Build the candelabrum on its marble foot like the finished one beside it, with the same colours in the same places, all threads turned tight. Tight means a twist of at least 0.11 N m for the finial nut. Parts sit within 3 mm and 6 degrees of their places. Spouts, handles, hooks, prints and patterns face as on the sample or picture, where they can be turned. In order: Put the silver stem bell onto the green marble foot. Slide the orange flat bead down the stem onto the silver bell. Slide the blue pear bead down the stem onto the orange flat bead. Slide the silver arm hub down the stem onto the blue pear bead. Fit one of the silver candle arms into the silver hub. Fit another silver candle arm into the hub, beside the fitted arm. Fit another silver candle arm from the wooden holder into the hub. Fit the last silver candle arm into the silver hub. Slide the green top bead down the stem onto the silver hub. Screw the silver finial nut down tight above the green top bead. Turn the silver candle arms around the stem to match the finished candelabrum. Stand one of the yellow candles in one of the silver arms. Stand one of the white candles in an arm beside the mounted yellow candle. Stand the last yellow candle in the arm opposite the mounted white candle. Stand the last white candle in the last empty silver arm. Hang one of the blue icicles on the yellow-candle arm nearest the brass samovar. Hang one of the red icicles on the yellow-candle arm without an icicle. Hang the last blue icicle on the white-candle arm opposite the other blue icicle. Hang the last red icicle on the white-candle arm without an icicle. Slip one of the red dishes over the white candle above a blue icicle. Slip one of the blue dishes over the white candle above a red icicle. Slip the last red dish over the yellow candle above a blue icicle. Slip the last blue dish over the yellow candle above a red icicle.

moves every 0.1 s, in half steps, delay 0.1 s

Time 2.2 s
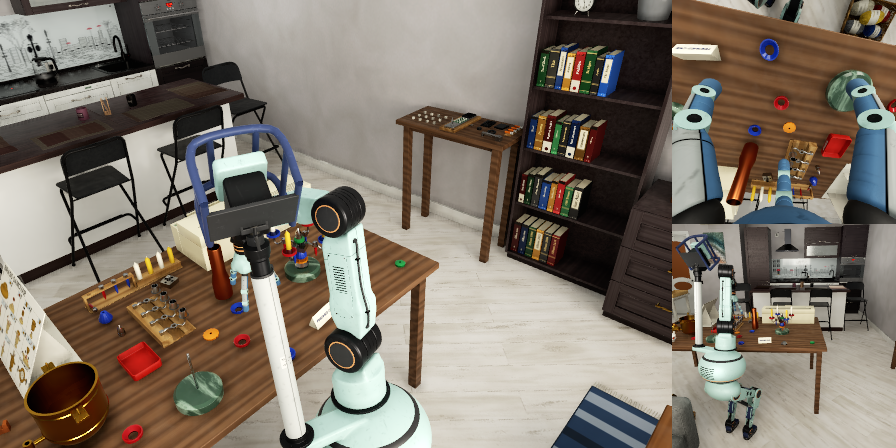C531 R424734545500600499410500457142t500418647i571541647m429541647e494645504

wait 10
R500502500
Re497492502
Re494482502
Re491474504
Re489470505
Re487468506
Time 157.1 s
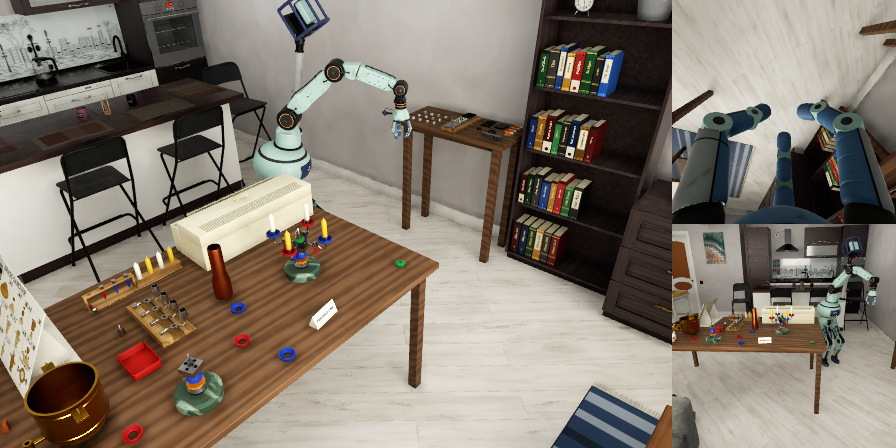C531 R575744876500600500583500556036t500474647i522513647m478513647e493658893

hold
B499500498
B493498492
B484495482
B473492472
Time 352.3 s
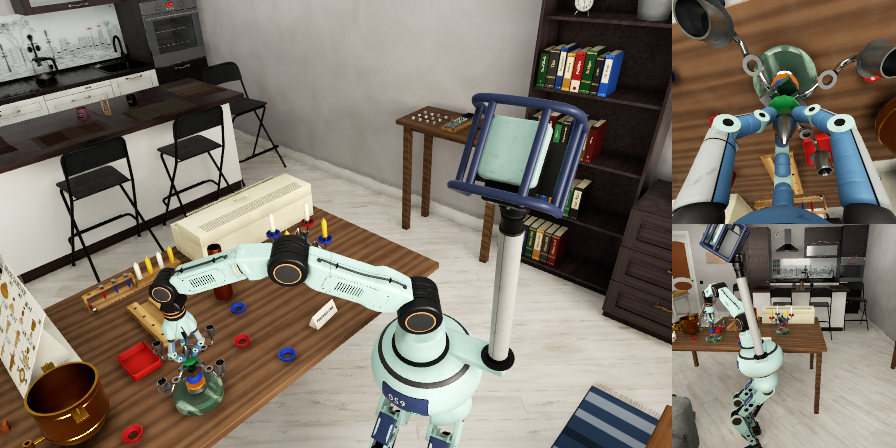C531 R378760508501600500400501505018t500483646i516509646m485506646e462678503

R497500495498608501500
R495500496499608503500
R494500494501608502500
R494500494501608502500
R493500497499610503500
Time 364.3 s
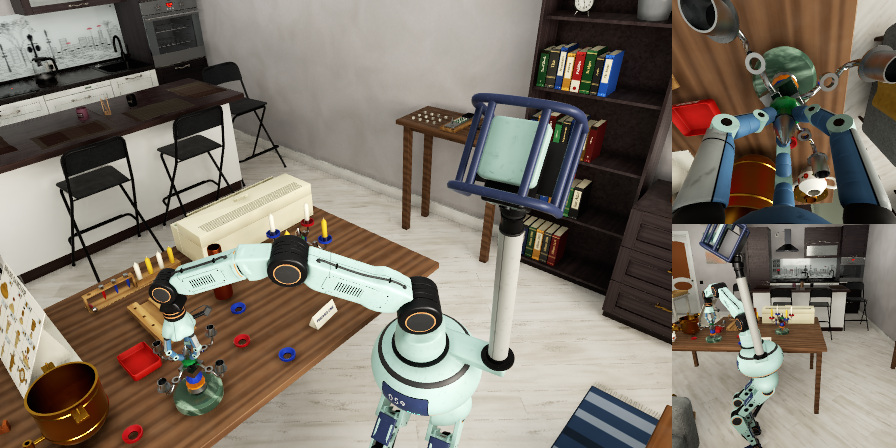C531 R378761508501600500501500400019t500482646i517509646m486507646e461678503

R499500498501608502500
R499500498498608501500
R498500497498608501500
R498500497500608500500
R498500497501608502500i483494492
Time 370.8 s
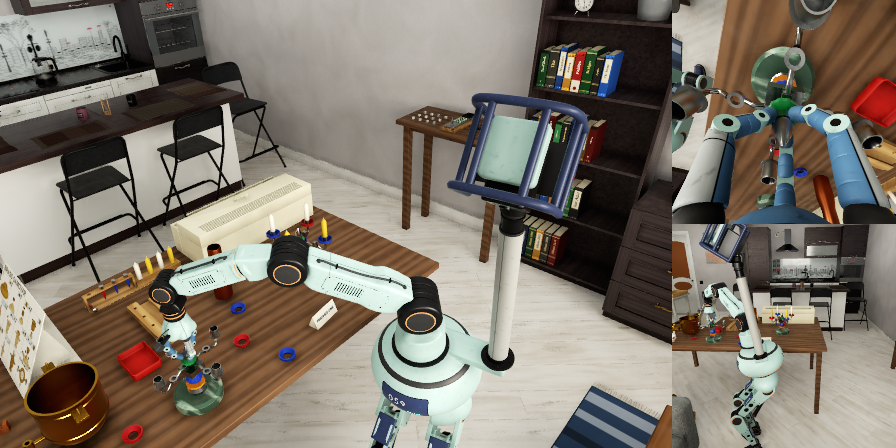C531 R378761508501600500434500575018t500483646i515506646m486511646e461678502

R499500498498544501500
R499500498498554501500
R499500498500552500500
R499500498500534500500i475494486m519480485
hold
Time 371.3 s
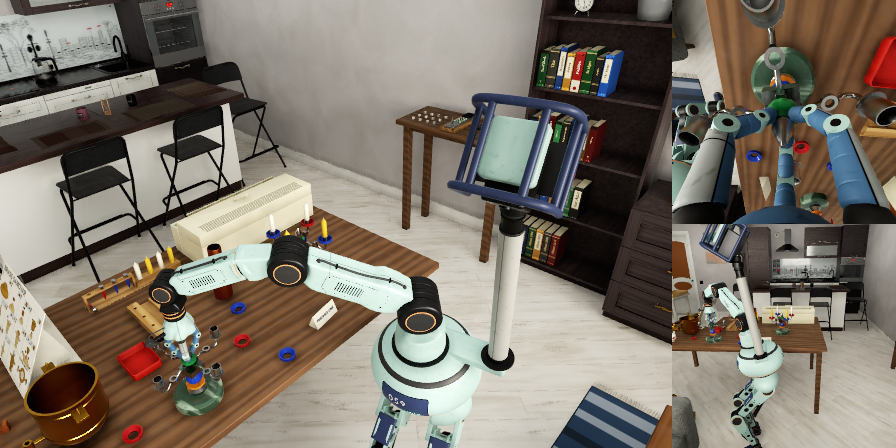C531 R378761508501600500467500594018t500483646i515506646m486512646e461678503

hold
R499500498500524500500t501518491i475495487m519478485
R499500498500548500500
R501500497500556500500
R501500497500552500500t501518490i474496486m517476484
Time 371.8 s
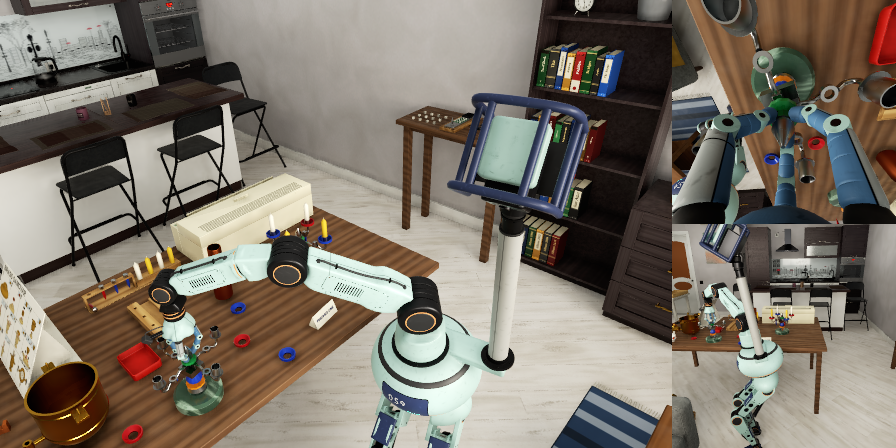C531 R378761508501600500491500600018t500483646i515506646m487513646e461678503

R499500498498534501500
Rt501518491i474496487m515474485
R499500498500504500500
Rt501518490i474495486m515473484
hold
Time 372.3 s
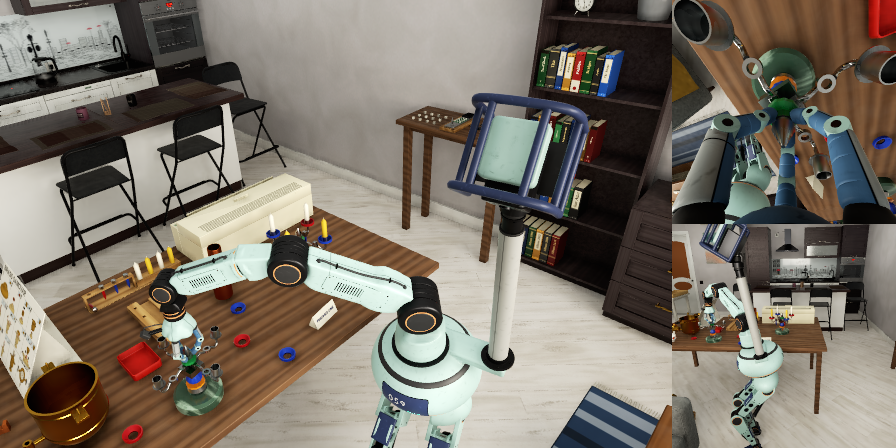C531 R378761508501600500511500599018t500483646i513509646m488513646e461678503

R501500497500504500500
R500500496500524500500t501519490i476493486m514472484
R498500497500544500500t501519490
R498500497500554500500t501519490
R500500496501554502500t501519490i476493487
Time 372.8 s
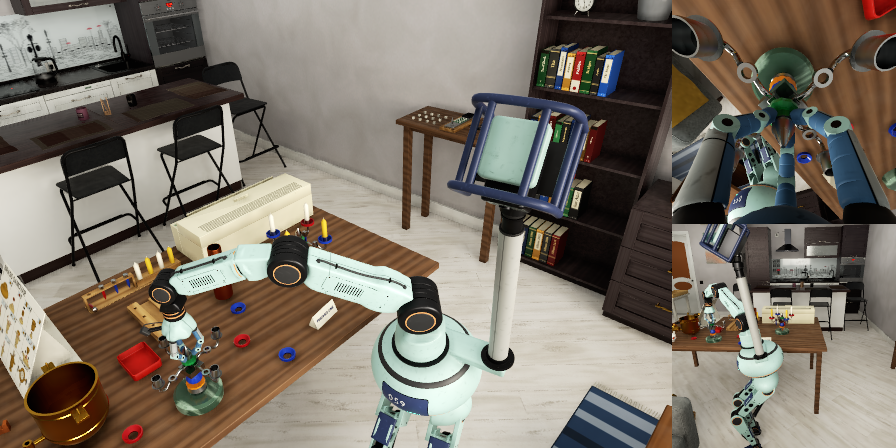C531 R378761508501600500532500595018t500483646i513509646m488513646e461678503

R500500496501536502500t501519490
Rt501519490i476493487
R498500497t502519490
Rt502519490
R498500497498506501500t502519490
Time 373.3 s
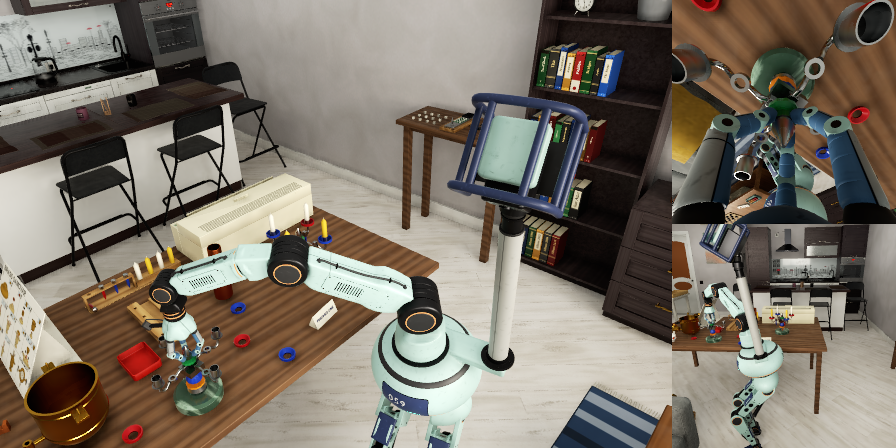C531 R378761508501600501550499587018t500483646i513509646m488513646e461678502

R498500497498524501500t502519490
R498500497500546500500t502519490
R498500497500556500500t502519490
R498500497500554500500t502519490
R498500497500536500500t502519490i476494487
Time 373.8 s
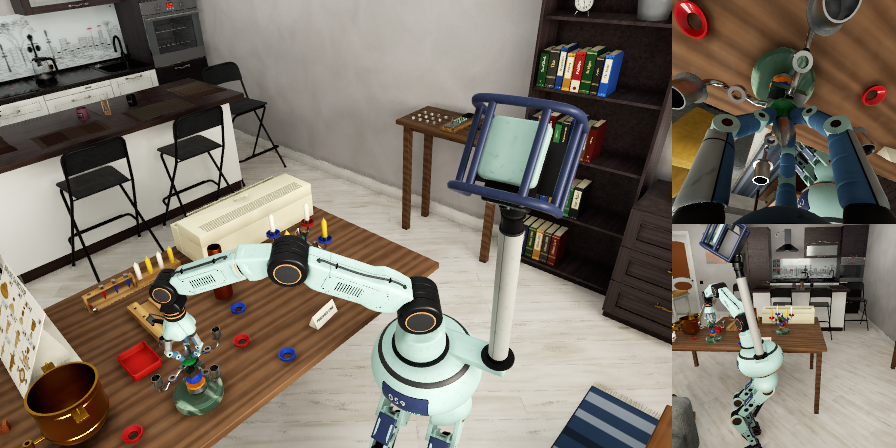C531 R378761508500600500574499567018t500482646i513508646m488514646e461678503

Rt502519490i477496488
Rt502519490i478498488m514470484
Rt502519490
R499500491498504501500t502519490
R499500491498524501500t502519490i477499488
R499500491500546500500t502519490m513470484
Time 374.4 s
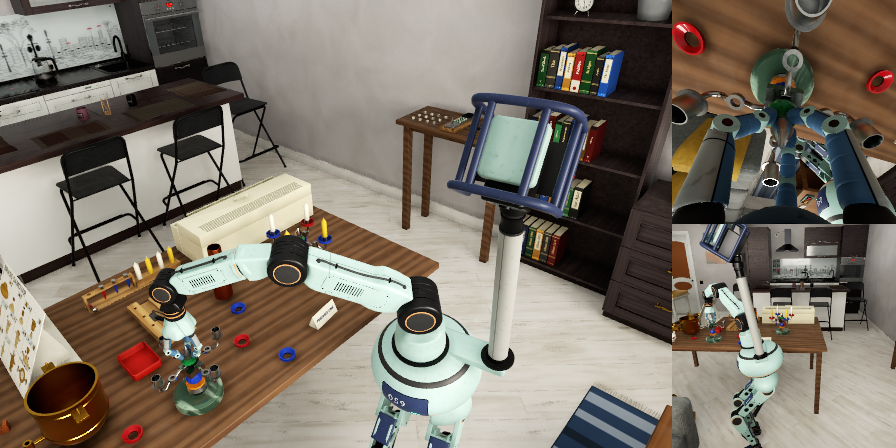C531 R378761509501600500581499558017t500483646i512506646m489514646e461678503

R499500491500556500500t502519490i477500488
R499500491498552501500t502518490i476501488
R499500491499534503500t502518490i475503488m510468485
R497498492501514502500t502518490
Rt502518490
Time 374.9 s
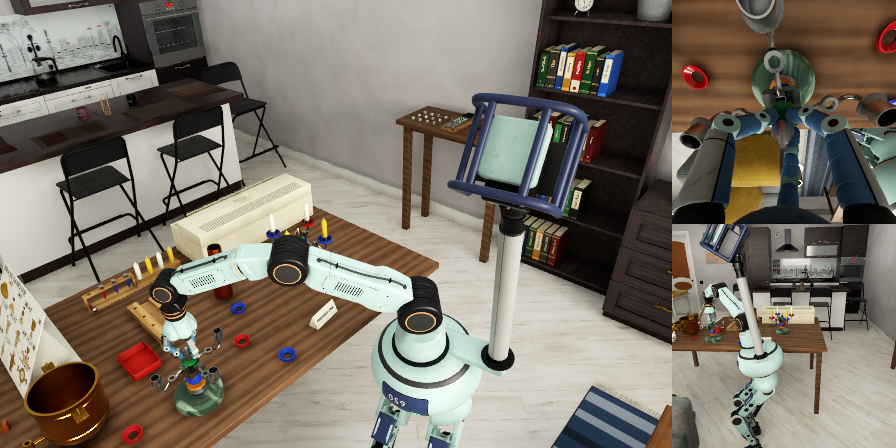C531 R378761508500600500597500522016t500484646i512504645m492518645e462678503

Rt502518490
Rt502513493i482499491m509474489
R497498495500492500500t501505498i494500498m504493498
R497498495500480500500t500499500i501501500m499500500
R497498495500456500500t500497500i502502500m497501500
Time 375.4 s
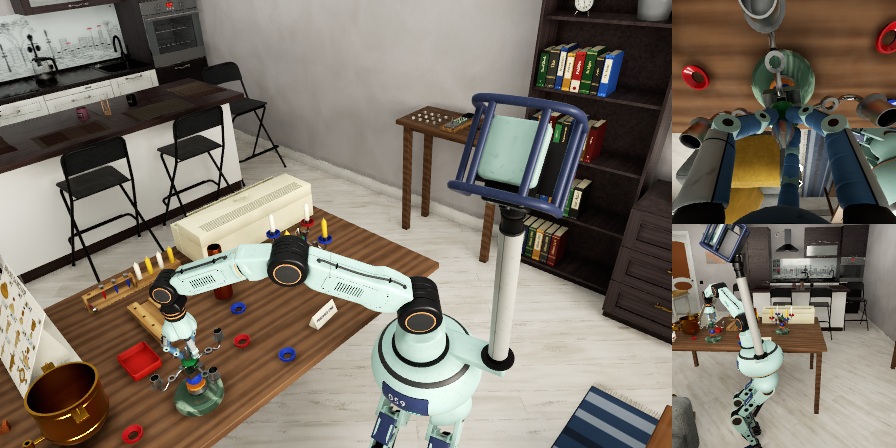C531 R378761508501600500596499528019t500484646i514504646m492520645e461678503

R498500497500434500500t500494500i503503500m495501500
R496500498500424500500
R497498499500428500500t500498500i502501499m497500500
R498500501500456500500
R498500501500484500500
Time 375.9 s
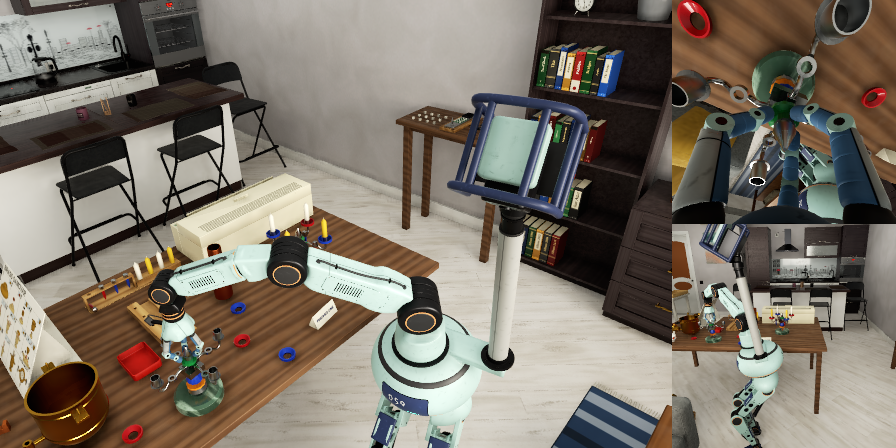C531 R377761507500600500567500574027t500479646i517507645m487521645e461678502

R500500500
Rt500503501i497501501m498488501
hold
Rt500503501m495492501
Rt500504500i497499501
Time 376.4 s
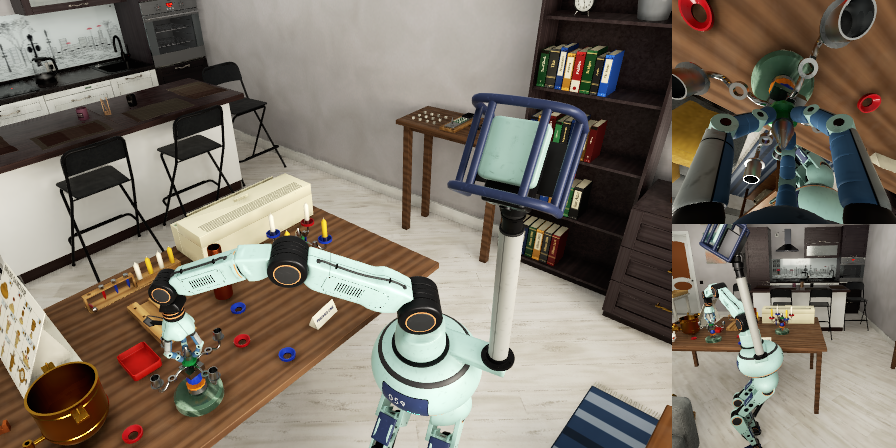C531 R377761508500600500565499576023t500481647i515508646m484516647e461678503

Rt500500499i497498501
Ri496498500
Rt500504499i496498498m505494498
Rt500513495i486492491m516488492
Rt500520491i477487484m525483485
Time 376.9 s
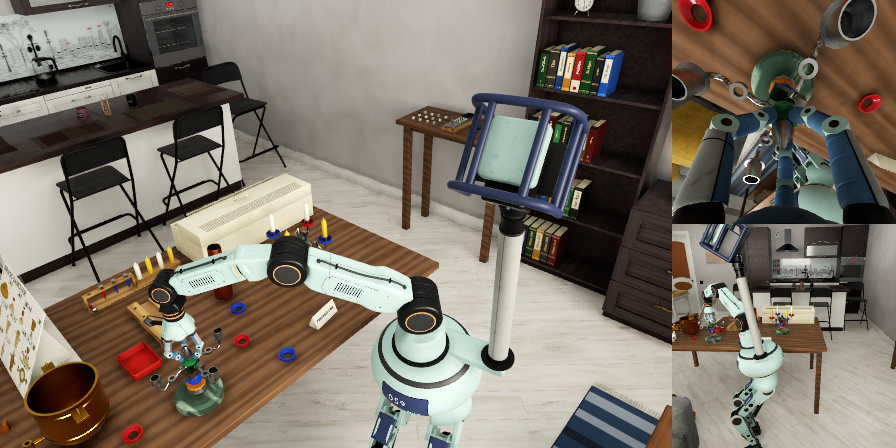C531 R377761508500600500565499576021t500483646i513507647m481514647e461678503

Rt500521488i475486481m528481481
Rt500520489
Ri476487482m526482483
Ri476488483
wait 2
R501500497t500510495i487494493m514490493
R502500496500496500500t500499500i500499500m501500500
R504500495500484500500t500498500i502501500m498501500
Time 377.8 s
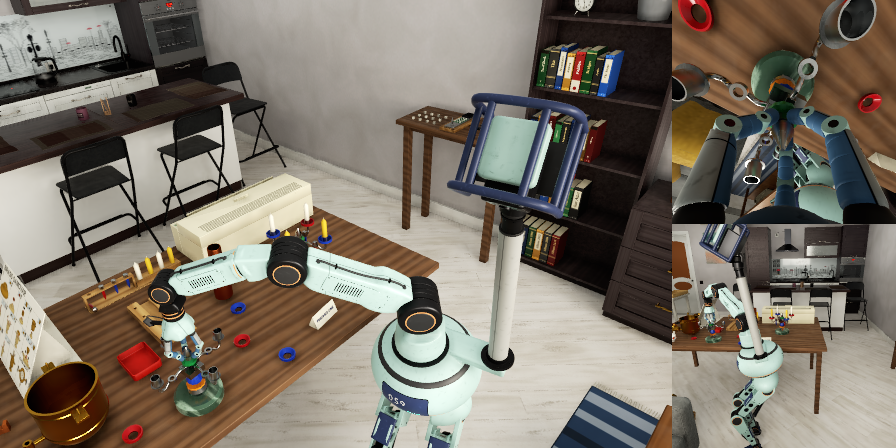C531 R377761508501600500565499576018t500485646i512506646m482514646e461679503

R506502494500470500500t500496500i503501499m496502500
R506502494500464500500t500493500i507504499m494502500
R505502497500464500500t500493500i507505499m496500500
R503500498500478500500i507505500m500497500
Ri503503501
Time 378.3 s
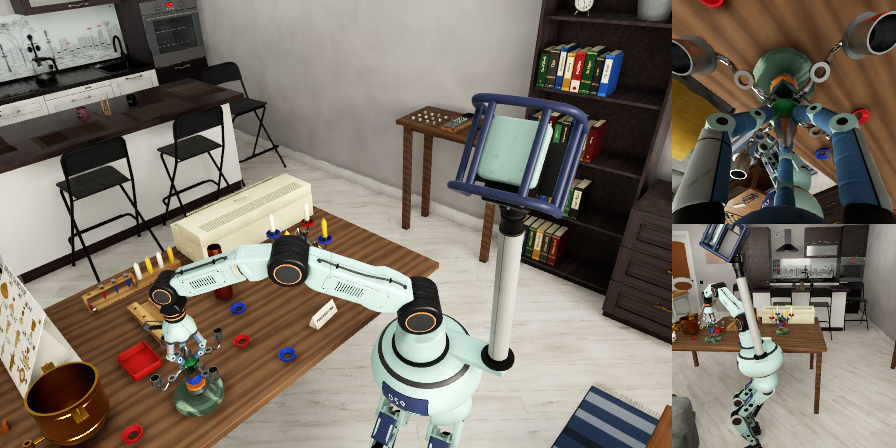C531 R378761507501600500544500590033t500477646i520510646m477516647e462677502

Ri500501501
Rt500504501i497498501m504497500
Ri496498500m504497500
Rt500504500i495497500m504497500
Rt500506500i495497500m504497500
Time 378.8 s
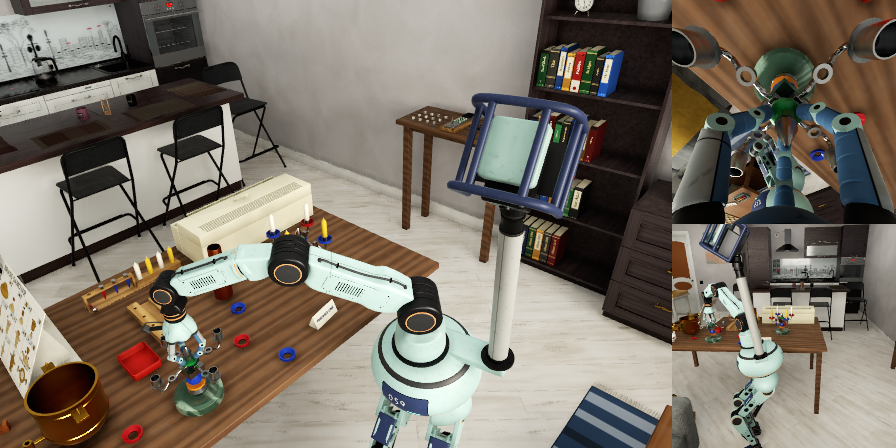C531 R378761507500600500541500591030t500478647i521512647m481512647e462677502

Rt500506500i495497500m504497500
Rt500505500i500500499m501500500
Rt500501499i497499499m502499499
Rt500508496i487493494m512493494
Rt500516491i477487487m522487487
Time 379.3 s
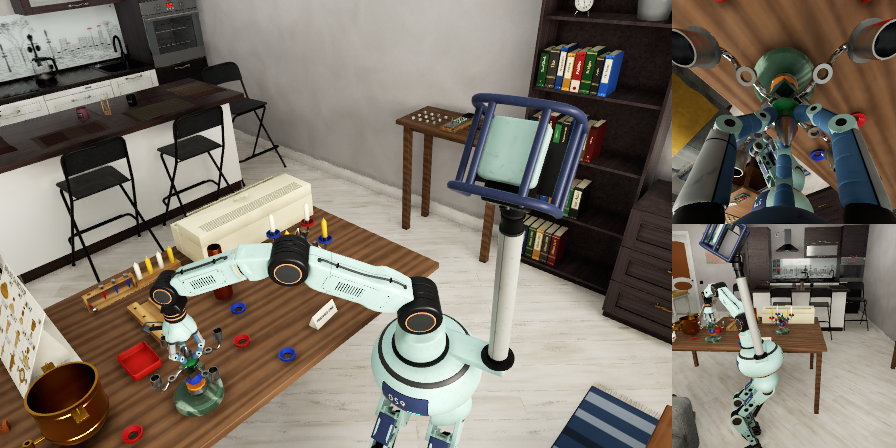C531 R378761507500600500541500591022t500483647i518511647m483510647e462677502

Rt500521488i472484481m528484481
hold
Ri473485482
Ri473486483m526485482
Ri473487483
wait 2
R500500500498508501500
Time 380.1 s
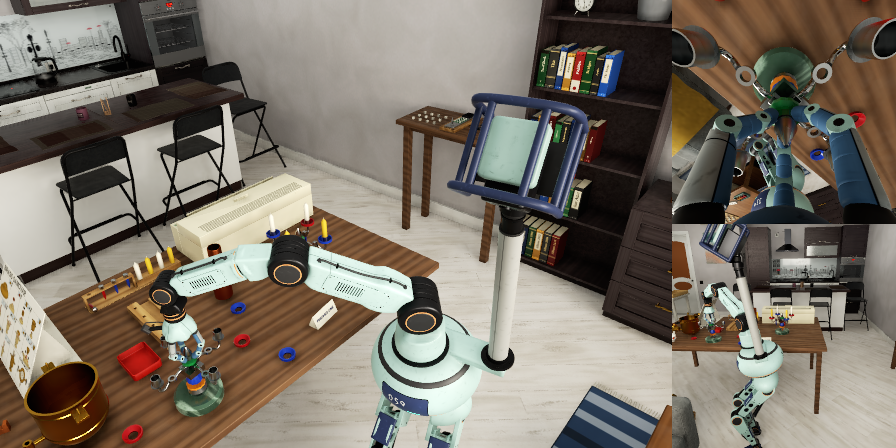C531 R378761507501600500541499591019t500485646i517508646m484509646e462677502

R500500500498516501500
R500500500500520500500
R499500498500520500500i472489483m525483483
R499500498500520500500
R500500500498520501500
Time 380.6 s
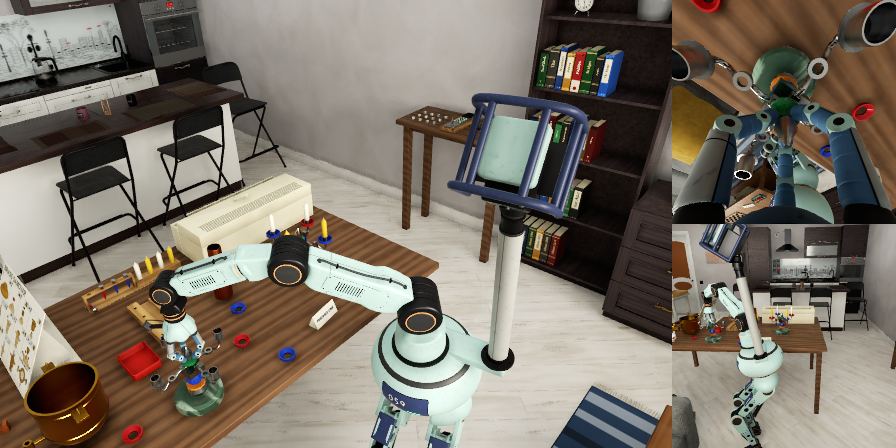C531 R378761507501600500556499583019t500485646i518507646m486511646e462677502

R500500500498522501500i470491483m523481483
R500500500500522500500
R500500500500522500500i469493483m522479483
R500500500500520500500
R498500501500520500500
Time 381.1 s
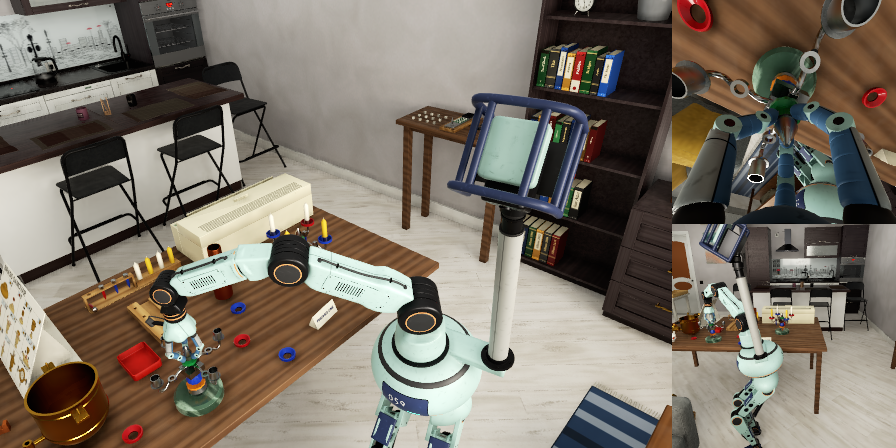C531 R379761507501600500570499571019t500485646i518506646m487512646e462677502

R498500501500520500500i468494483m521478483
R500500500500514500500
Ri467495482m522482483
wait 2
Rt500510495i483495492m512491493
Rt500499500i500499500m501500500
Rt500498500i502501500m498501500
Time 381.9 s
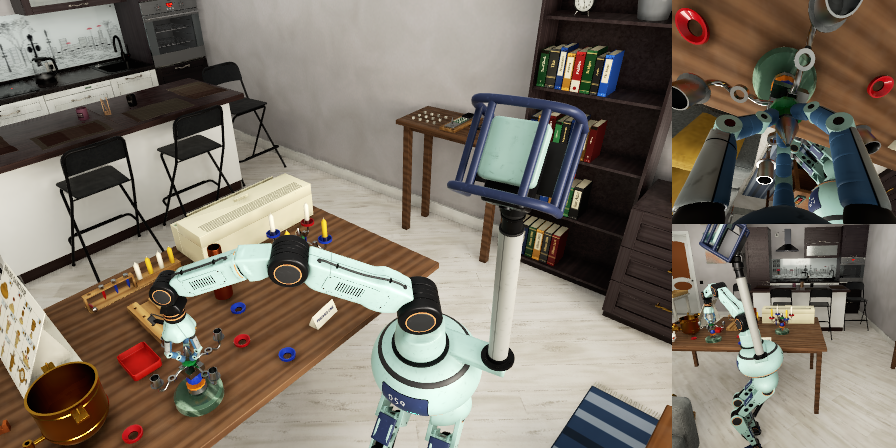C531 R378761506501600501577499564018t500485646i519506646m486508646e462677502

R499502503t500496500i503503500m496502500
Rt500493500i503505500m494503500
Rt500492500i502505500m494504500
Ri500504500
Rt500498501
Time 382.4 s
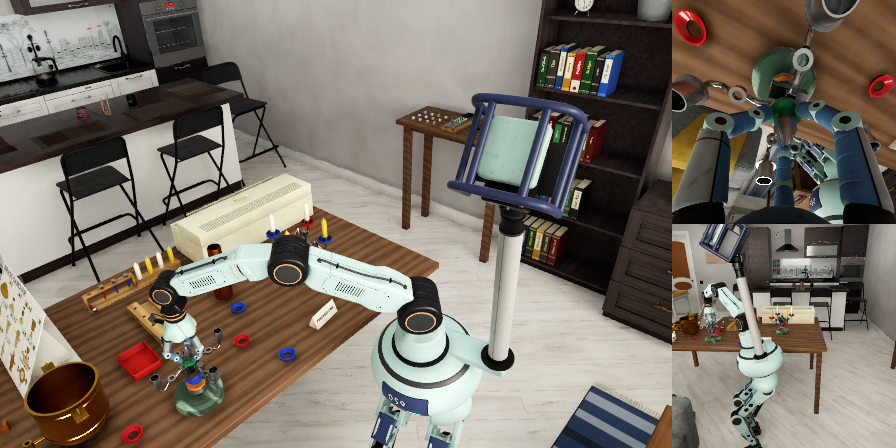C531 R378761507501600500577499564033t500476646i523511647m479512646e462677502

Ri499501500m500500501
Rt500501500
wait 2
R500478500
R502454499
R507430493
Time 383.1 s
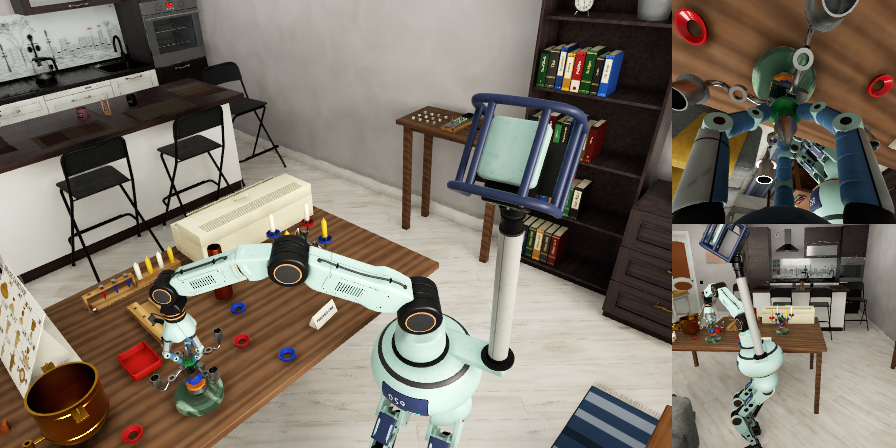C531 R378759507501600500577499564034t500475646i522512647m479512647e462677502

R519426485t500499500i500501500m499501500
R544454465500496500500
R569496444500490500500t500499500
R577522434500488500500
R569534441500490500500
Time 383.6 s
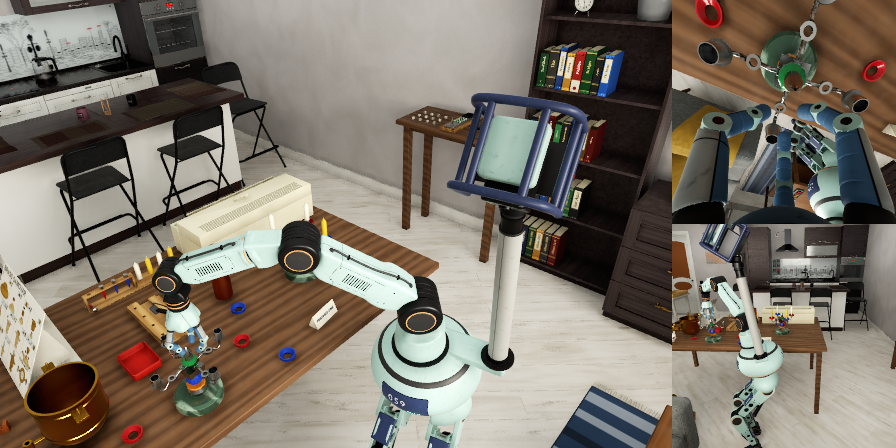C531 R388747499500600500575500567035t500475646i522513647m478513647e471663497

R551532458500492500500
R535520473499494498500
R517510486
hold
hold
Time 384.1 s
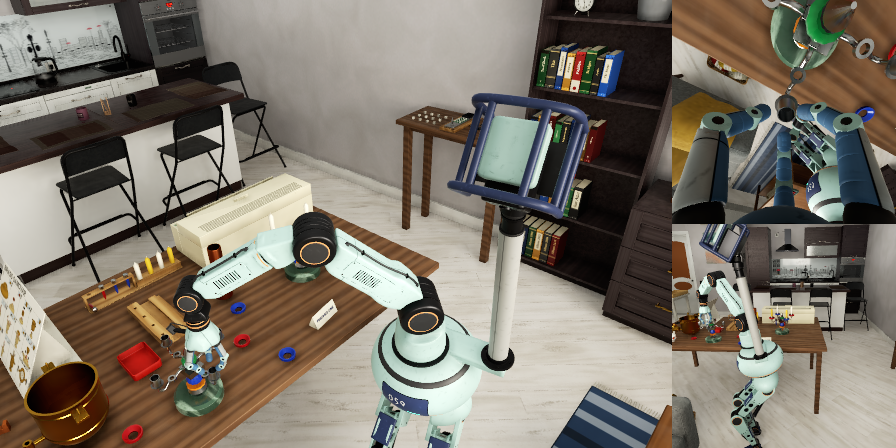C531 R400753489500600500570500571035t500474646i522513647m478513647e479656492

R500500500
R500502500
R503510501
R504520502
R504528502
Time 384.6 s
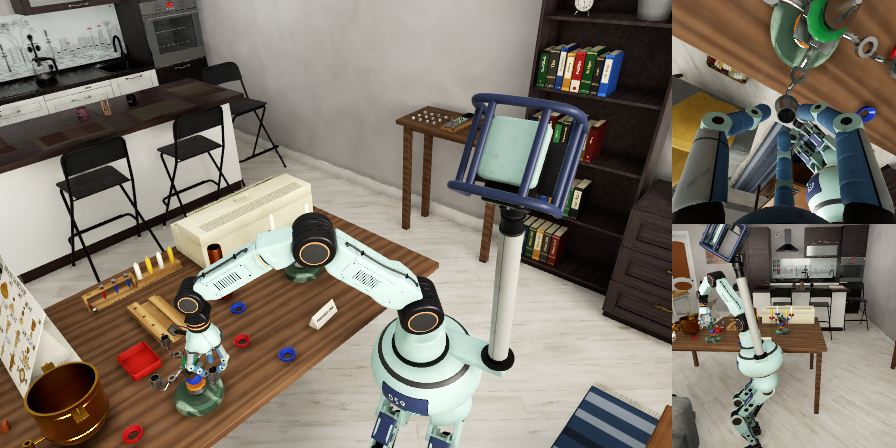C531 R401755489500600500570500571035t500474646i522513647m478513647e479656492

R501530502
R500526500
R500520500
R500512500
hold
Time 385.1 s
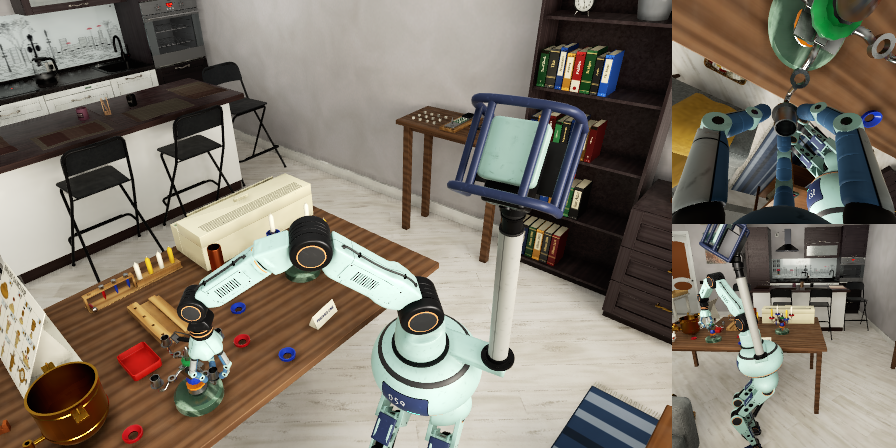C531 R401762490501600500570500571035t500474646i522513647m478513647e477658492

hold
Rt500505500i496497500m505497500
hold
Rt500505500i495497500m505497499
Rt500505500i495497500m505497499
Rt500505500i499500499m505497499
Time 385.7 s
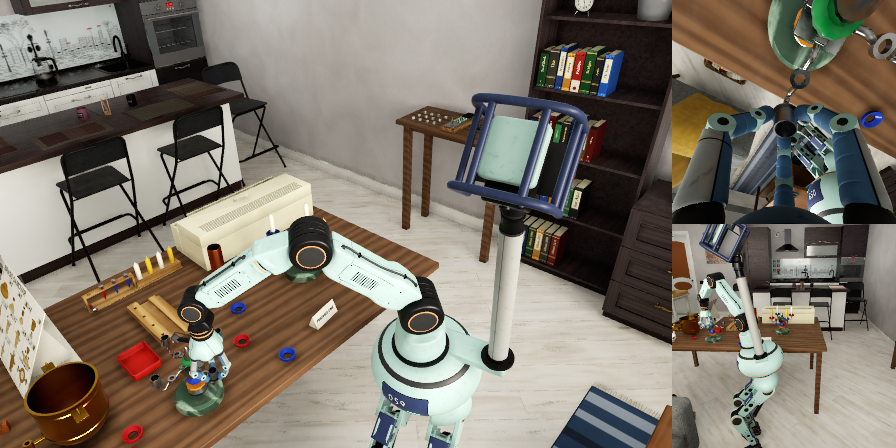C531 R401762490500600500570500571026t500479646i519511647m482511647e477658492

Rt500501500i498499499m501500500
Rt500507496i488493494m510494495
Rt500513493i479488489m517489489
R499500498t500514493i479488488m518489489
R497500495500506500500
R495500492500510500500m518491490
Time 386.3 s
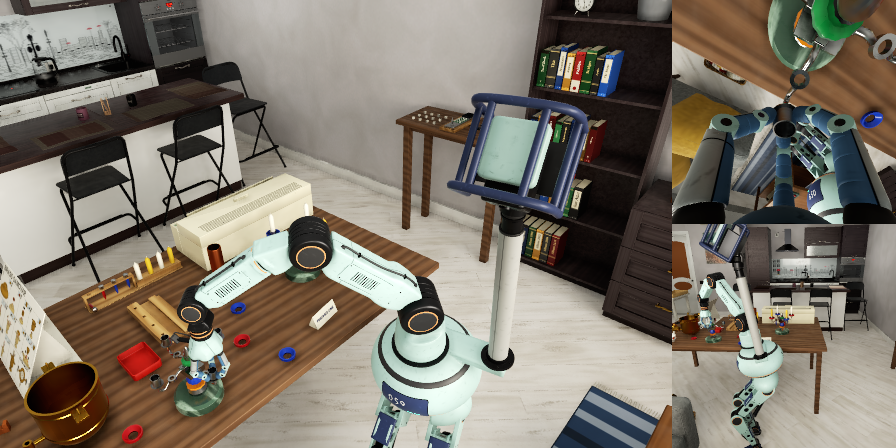C531 R401762490500600500571500571021t500482646i517510646m485508646e477658492

R494500490500512500500i481488489
R494500490500512500500t500515493i480487488m519490489
R491500489498512501500t500517492i477486486m521489487
R490500488498512501500t500518490i475485484m523487485
R491502487500512500500t500519490i474484483m525486484
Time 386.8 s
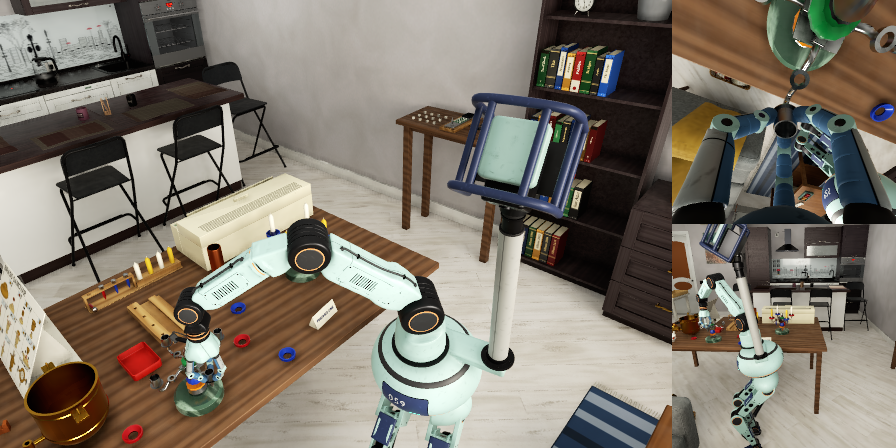C531 R399762488500600500578500562020t500483646i517511646m485509646e476660491

R490504485500512500500t500518490
R487504484498512501500
R486504485498512501500
R487504487500512500500
R485504488500512500500
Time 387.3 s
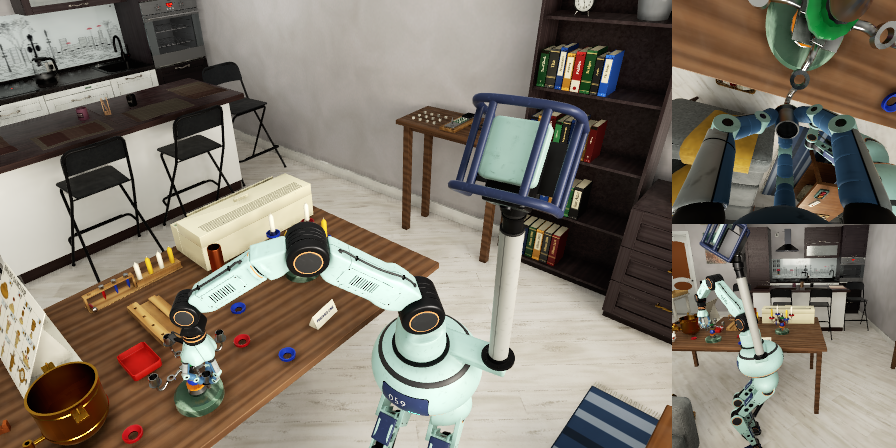C531 R397762485501600500585499553020t500485645i517511646m486511646e474661490

R487504491498508501500
hold
R498504501499496503500
R503504505499490503500
R506502506500488500500
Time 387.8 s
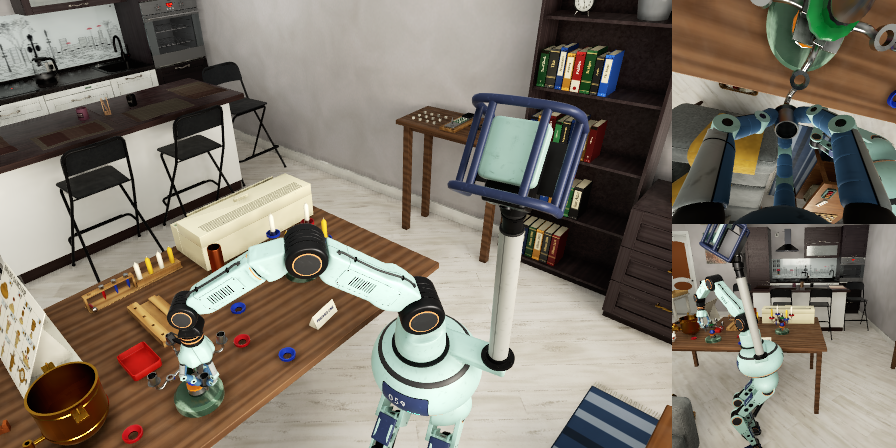C531 R396762484500600500587500550020t500484645i517511646m485510646e474662490

R507502507500488500500
R505502508500488500500i474483482m526486483
R505500508500490500500
R503500505500494500500
Rt500514493i480487488m520490488
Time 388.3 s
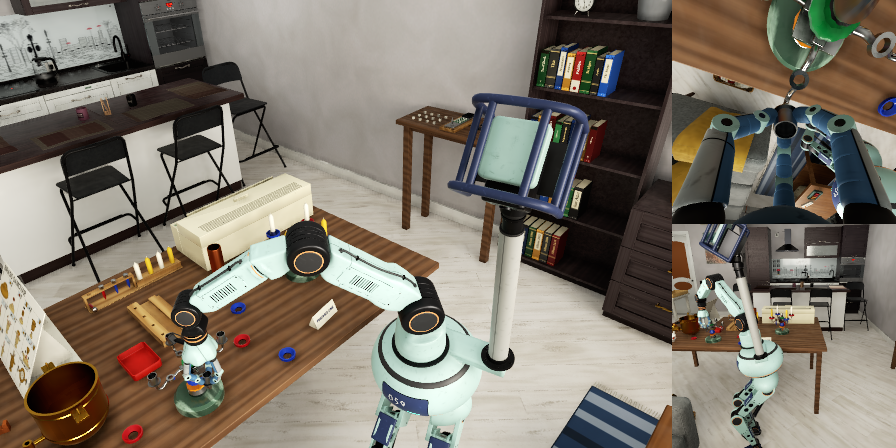C531 R398762486500600500581500558020t500483645i516510646m485509646e475661490

Rt500505498i493495497m507496497
Rt500499500i501501500m499500500
Rt500497500i503502500m498501500
Rt500497500i503502500m497502500
hold
hold
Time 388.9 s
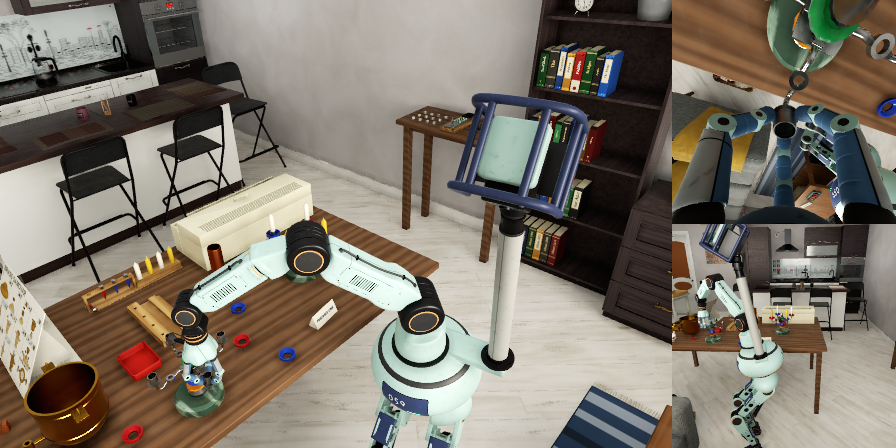C531 R398762486500600500581500558028t500480646i519512647m481511647e475661490

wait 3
Rt500503501i496497500m504498500
hold
Rt500504500i496497500m504498500
Rt500505500i495497500m499500500
Rt500505498i494496497m507496497
Rt500512494i484490491m518490491
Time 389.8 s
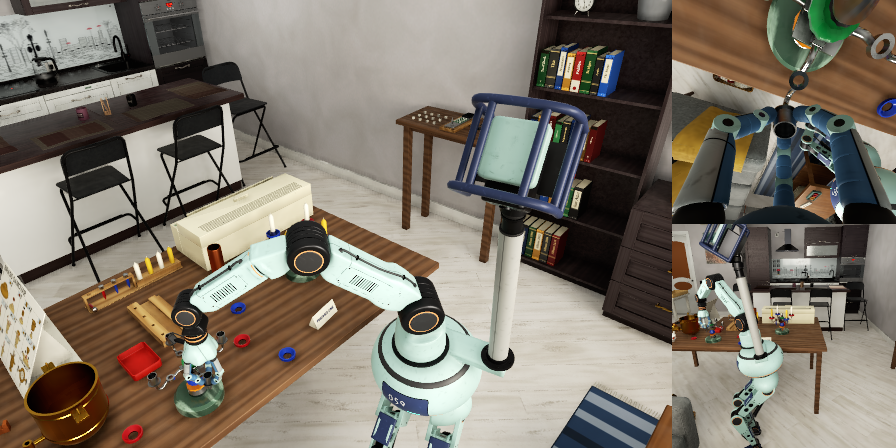C531 R398762486500600500581500558023t500482647i517511648m481511647e475661490

Rt500515492i481488488m522488488
Rm520489488
Rt500514493i482489489
R496500498500504500500t500515492i481488488m521489488
R494500494500508500500t500517491i478487486m523487486
R494500494500508500500t500519490i476486484m525486484
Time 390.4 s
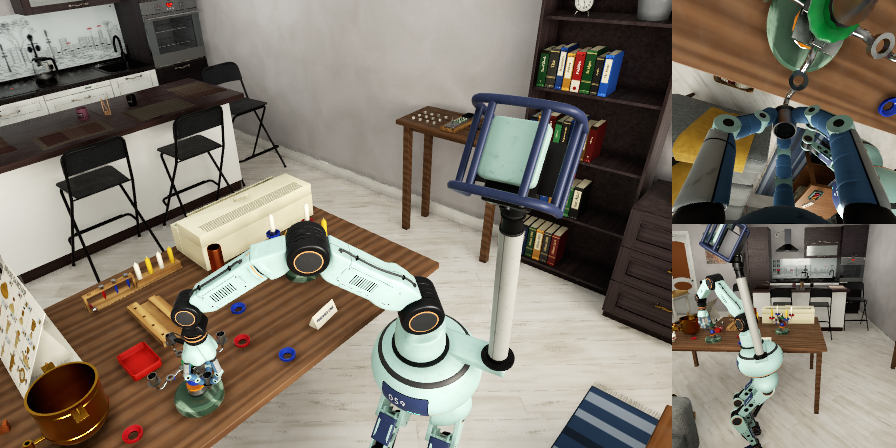C531 R397762486500600500582500557020t500483646i516510646m483509646e475661490

R492500495500508500500t500520489i475485483m526486483
R492500495500508500500
R492500495498508501500t500519489m527486483
R494502494498508501500
R493502493500508500500
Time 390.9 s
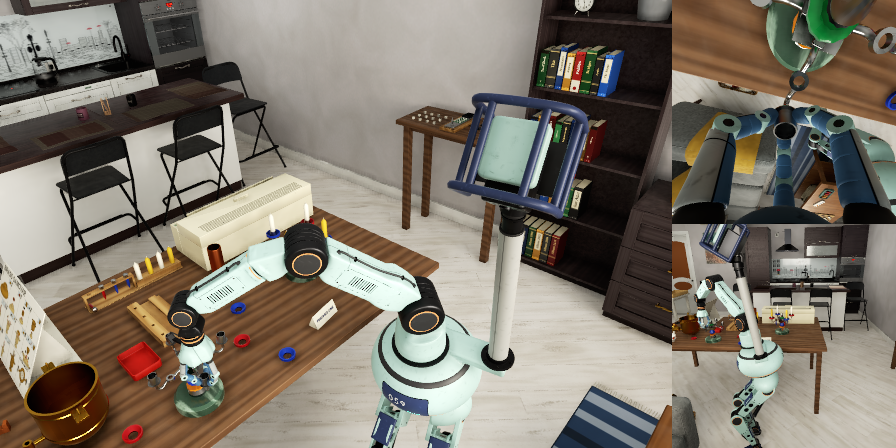C531 R396762485500600500587500550020t500484646i515510646m483510646e474662490

R490502492500508500500
R490504492500508500500
R490504492501508502500
R490504492499506503500
Rt500516491i474483482m525483483
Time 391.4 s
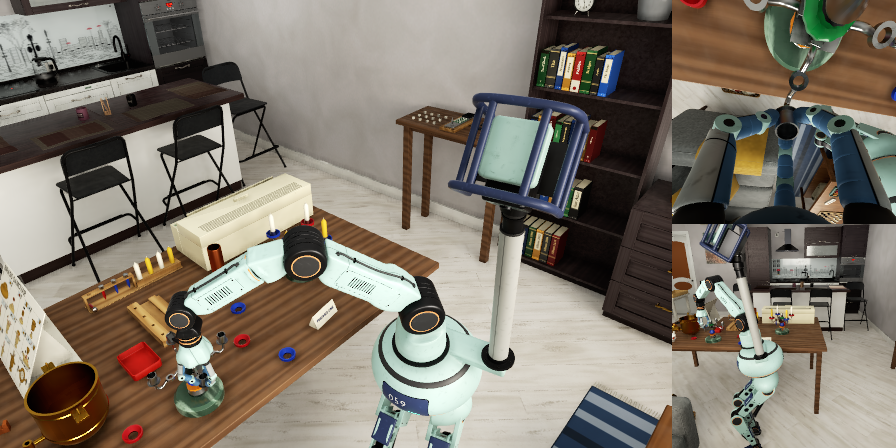C531 R395762484500600500590499543020t500486645i516511646m484512646e473663489

hold
R494504494500500500500
hold
hold
R492504495499502503500
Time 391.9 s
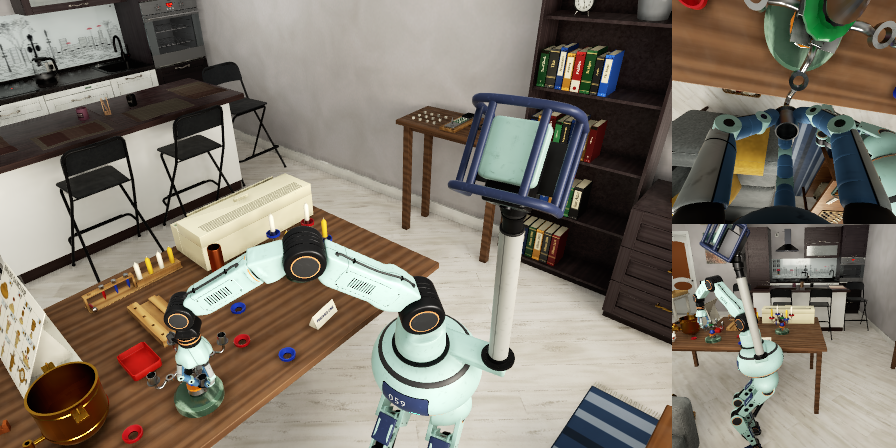C531 R395762484501600500591499542020t500485645i516511646m484511646e472664489

R488504493
R487504491498502501500
R487504491498504501500
R488504493
R487504494501502502500
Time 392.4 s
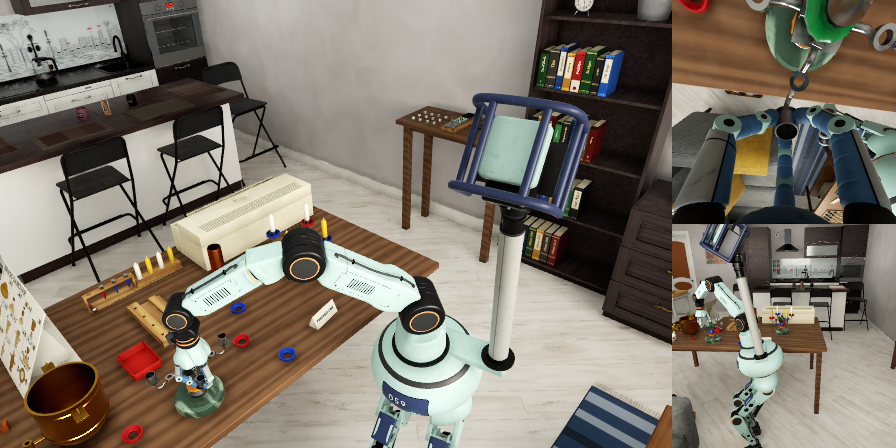C531 R393762483501600500592499539020t500486645i516511646m484511646e472665489

R487504494501502502500
R487504494499504503500
hold
hold
Rt500515492i474483482
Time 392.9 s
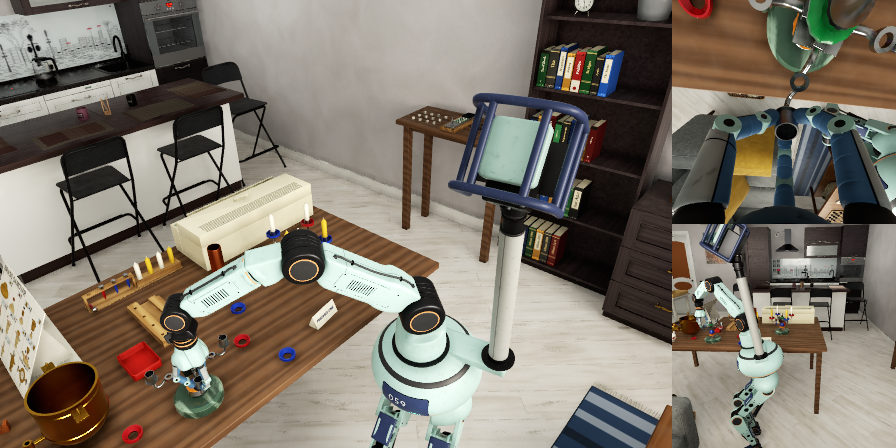C531 R392762482500600500593500537020t500486645i515512646m483511646e471666489

hold
R494504499500498500500
R498504501500494500500
R502504503501492502500m527485483
R507502503501490502500
R509502503500488500500
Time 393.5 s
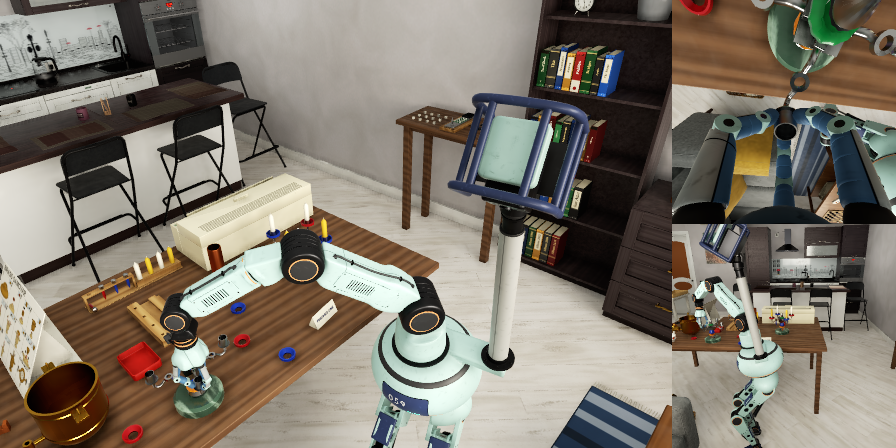C531 R393762482500600500592500540020t500485645i515511646m483510646e471665489

R508502505500490500500t500517491m528486482
R507500503501492502500
R507500503501492502500
R506500501500494500500
R503500501
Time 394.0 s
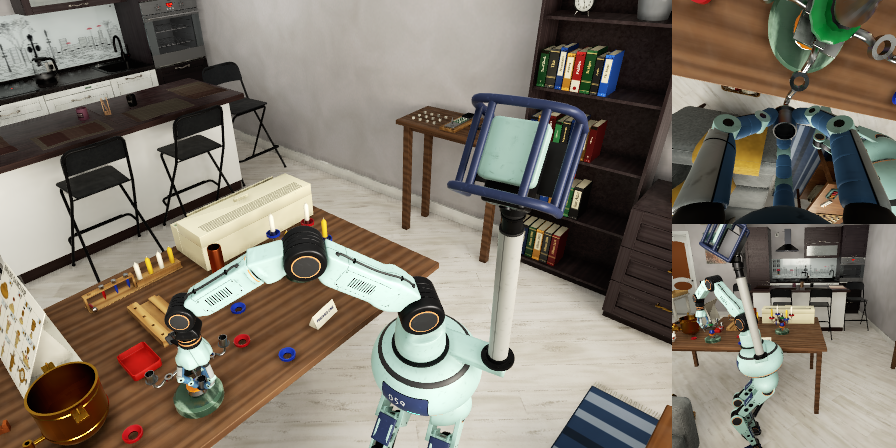C531 R395762483500600500588500547020t500484646i515510646m483510646e473663489

Rt500513494i480488488m522490488
Rt500505498i493496497m508496497
Rt500499500i501500500m499500500
Rt500497500i502502500m497501500
Rt500496500i504502500m496502500
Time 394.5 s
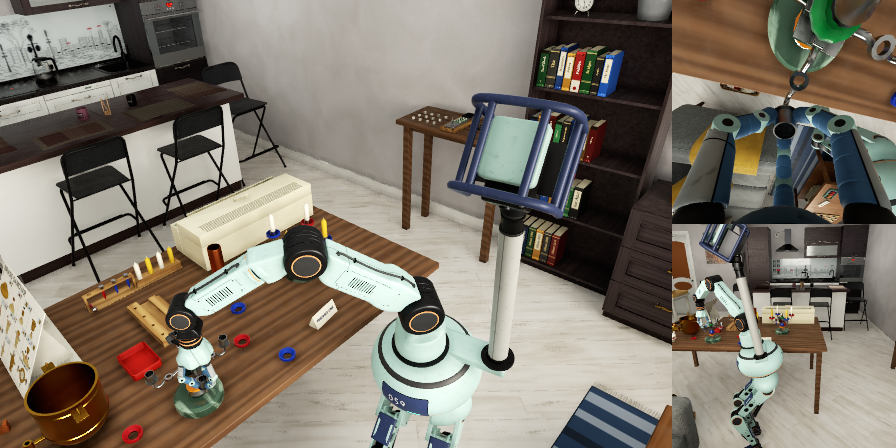C531 R395762483500600500587500548023t500482646i517511647m481510647e473663489

hold
Rt500497500i502501500m499501500
Rt500497500i501500500
Ri501500500
Rt500498500
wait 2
R499478498
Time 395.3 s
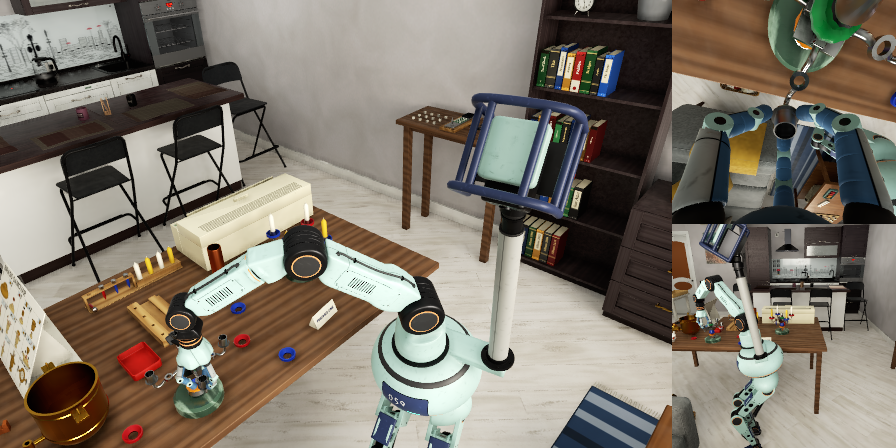C531 R395762483500600500587500549032t500476646i520513647m479512647e473663489

R496454498500498500500i500499500m501500500
R495450496500486500500t500504499i495496498m506497498
R491458494500474500500t500499500i500499500m501500500
R490468492500468500500t500503499i496497498m504498498
R490476492500466500500t500499501i502501501m498501501
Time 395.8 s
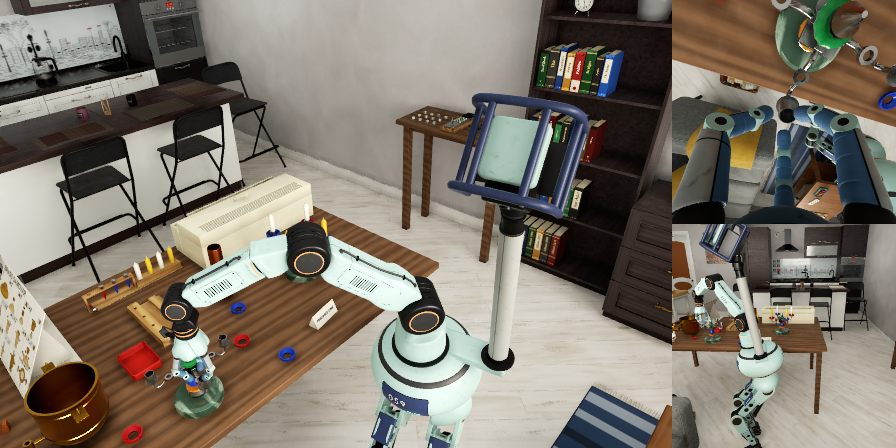C531 R394752482500600500582500557027t500478646i518511646m482511646e475661489

R494484494500474500500
R495488496500482500500t500499501m498501501
hold
hold
hold
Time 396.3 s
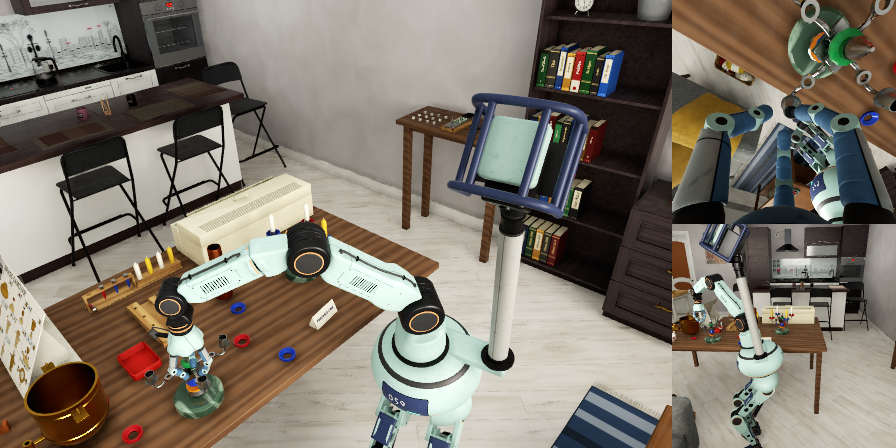C531 R392748481500600500569500573030t500477647i520511647m480511647e475661489

B498500499
B491501497
B482502493
B473502489
B465503485
